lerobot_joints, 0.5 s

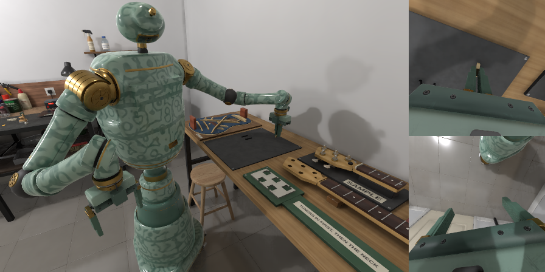R joints -16 39 18 142 157 163 140, 242 -361 86, -1 1 -100, 18 98 1, 110. L joints 46 44 -24 62 87 -117 -84, 514 491 47, 1 1 -100, 88 -48 0, 6. Torso joints 381. Base. Camera 657 -570 511, -47 78 -42, 86 50 -4
{"right_j1.pos": -16.3, "right_j2.pos": 39.5, "right_j3.pos": 18.0, "right_j4.pos": 141.9, "right_j5.pos": 156.7, "right_j6.pos": 163.3, "right_j7.pos": 140.3, "right_grip.pos": 100, "left_j1.pos": 46.3, "left_j2.pos": 43.8, "left_j3.pos": -23.8, "left_j4.pos": 62.1, "left_j5.pos": 86.9, "left_j6.pos": -116.6, "left_j7.pos": -83.6, "left_grip.pos": 5, "t1.pos": 381.5, "forward.pos": 0.0, "left.pos": 0.0, "turn_left.pos": 0.0}

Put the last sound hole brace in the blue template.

{"right_j1.pos": -16.3, "right_j2.pos": 39.3, "right_j3.pos": 18.0, "right_j4.pos": 141.8, "right_j5.pos": 156.5, "right_j6.pos": 163.2, "right_j7.pos": 140.3, "right_grip.pos": 100, "left_j1.pos": 37.4, "left_j2.pos": 52.3, "left_j3.pos": -17.9, "left_j4.pos": 73.7, "left_j5.pos": 95.8, "left_j6.pos": -121.6, "left_j7.pos": -60.2, "left_grip.pos": 0, "t1.pos": 382.4, "forward.pos": 0.0, "left.pos": -0.1, "turn_left.pos": 0.0}
